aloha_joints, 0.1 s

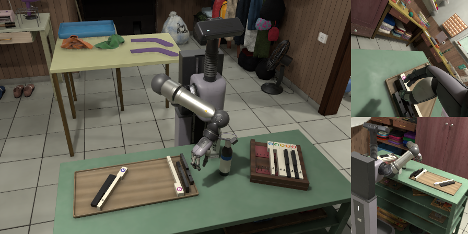R joints 138 32 46 96 -86 -90 115, 529 -189 120, 2 1 -100, 40 -92 0, 18, tips 13 24 105, 20 54 105, 6 55 105, -9 34 55. Torso joints 666. Base. Camera 1377 -507 945, -81 20 -55, 23 97 2
[2.412, 0.551, 0.810, 1.677, -1.498, -1.562, 2.007, 0.22, 0.013, 0.024, 0.105, 0.020, 0.054, 0.105, 0.006, 0.055, 0.105, -0.009, 0.034, 0.055, 0.666, 0.000, 0.000, 0.000]

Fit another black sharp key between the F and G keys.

[2.420, 0.632, 0.709, 1.758, -1.440, -1.668, 2.299, 0.23, 0.013, 0.024, 0.105, 0.020, 0.054, 0.105, 0.006, 0.055, 0.105, -0.009, 0.034, 0.055, 0.666, 0.000, 0.000, 0.000]
